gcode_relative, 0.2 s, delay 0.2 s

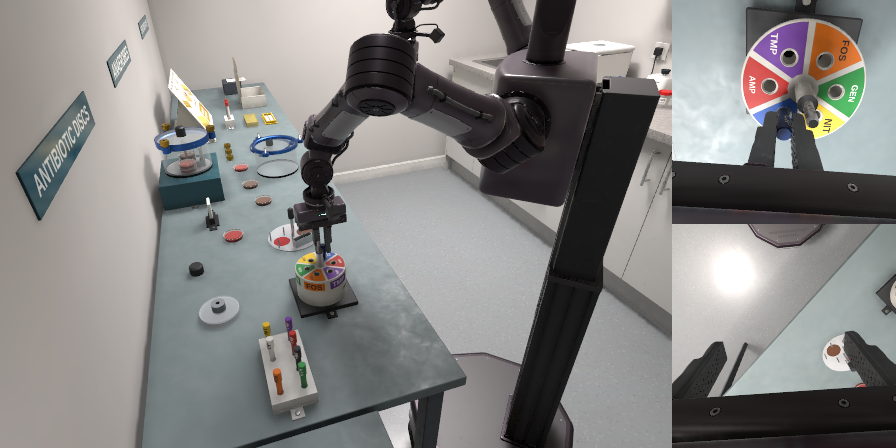R 373 -39 394, 0 0 -100, 0 100 0, 110. L 431 297 114, 0 -1 -100, 71 71 -1, 12. Base. Camera -9 1006 695, 42 -74 -53, -88 -47 -4

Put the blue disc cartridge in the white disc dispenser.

T1 G91 G1 X1.3 Y0.4 Z-0.4
T2 G91 G1 X0.5 Y0.2 Z2.1 A0.0 B0.0 C0.0 S0.3
